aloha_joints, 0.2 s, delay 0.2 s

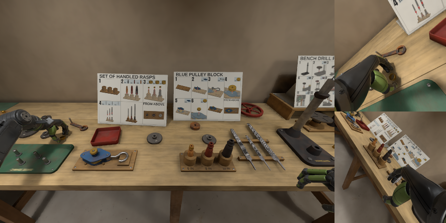R joints -20 38 67 127 94 -98 -29, 270 -419 117, 22 12 -97, 84 48 25, 48, tips 15 16 124, 24 78 125, 6 79 125, -10 41 65, -21 39 60. L joints 61 51 -38 43 69 -60 -20, 610 549 18, 0 0 -100, -100 -1 0, 38, tips 15 -20 125, 24 -73 125, 6 -73 125, -10 -40 66, -21 -39 60. Torso joints 331. Base. Camera 109 -1 518, 82 -1 -57, -2 -100 0
[1.063, 0.883, -0.657, 0.742, 1.198, -1.041, -0.357, 0.39, 0.015, -0.020, 0.125, 0.024, -0.073, 0.125, 0.006, -0.073, 0.125, -0.010, -0.040, 0.066, -0.021, -0.039, 0.060, -0.349, 0.666, 1.168, 2.222, 1.632, -1.712, -0.505, 0.50, 0.015, 0.016, 0.124, 0.024, 0.078, 0.125, 0.006, 0.079, 0.125, -0.010, 0.041, 0.065, -0.021, 0.039, 0.060, 0.331, 0.000, 0.000, 0.000]

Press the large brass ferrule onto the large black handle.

[1.057, 0.875, -0.655, 0.727, 1.200, -1.029, -0.367, 0.39, 0.015, -0.020, 0.125, 0.024, -0.072, 0.125, 0.006, -0.073, 0.125, -0.010, -0.041, 0.066, -0.021, -0.039, 0.059, -0.349, 0.666, 1.167, 2.222, 1.632, -1.712, -0.504, 0.50, 0.015, 0.016, 0.124, 0.024, 0.078, 0.125, 0.006, 0.079, 0.125, -0.010, 0.041, 0.065, -0.021, 0.039, 0.059, 0.331, 0.000, 0.000, 0.000]
